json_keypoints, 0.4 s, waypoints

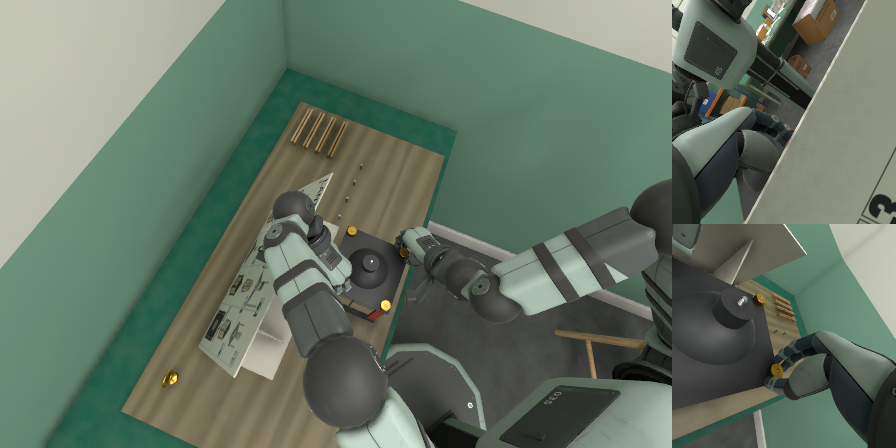R 468 -20 192, 7 -2 -100, 97 -21 7, 18, tips 13 23 105, 20 53 106, 5 53 105, -8 35 47. L 496 152 191, -7 -2 -100, 95 30 -7, 18, tips 12 -23 105, 20 -54 105, 6 -53 105, -8 -35 48. Base. Camera 388 274 880, 28 -27 -92, -53 -85 8
{"right": {"points": [459.7, -18.2, 311.4, 449.3, -16.5, 190.4, 486.2, -24.5, 193.0], "thumb": [12.9, 22.7, 104.7], "index": [20.1, 53.4, 105.9], "middle": [4.7, 52.9, 105.4], "ring": [-8.2, 35.5, 47.4]}, "left": {"points": [504.0, 155.4, 311.0, 514.3, 158.1, 189.9, 477.7, 146.8, 192.7], "thumb": [11.9, -22.5, 104.7], "index": [20.2, -53.8, 105.1], "middle": [5.7, -53.3, 105.4], "ring": [-8.3, -35.4, 47.5]}, "base": [0.0, 0.0, 0.000]}

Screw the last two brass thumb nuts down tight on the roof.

{"right": {"points": [459.8, -24.6, 312.7, 447.3, -32.4, 191.4, 486.5, -7.9, 194.6], "thumb": [13.0, 18.6, 104.5], "index": [20.1, 57.7, 105.9], "middle": [4.7, 57.7, 105.5], "ring": [-8.2, 35.6, 47.4]}, "left": {"points": [499.4, 161.0, 311.7, 506.2, 173.0, 190.4, 484.8, 133.5, 193.6], "thumb": [12.8, -20.3, 104.7], "index": [20.2, -58.2, 105.1], "middle": [5.7, -57.9, 105.4], "ring": [-8.2, -34.7, 48.2]}, "base": [0.0, 0.1, 0.000]}
